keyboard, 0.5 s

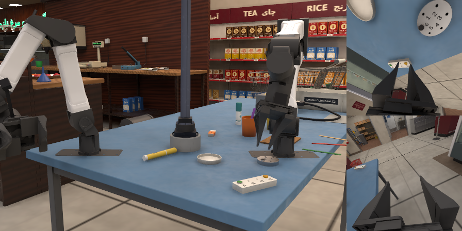R -342 185 758, 59 28 -76, -79 3 -61, 75. L 231 226 818, -26 91 -32, 96 22 -17, 26. Camera 305, 0 18 98, 100 0 0

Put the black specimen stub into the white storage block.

L> d9 f18 w58 i13 e3 l12
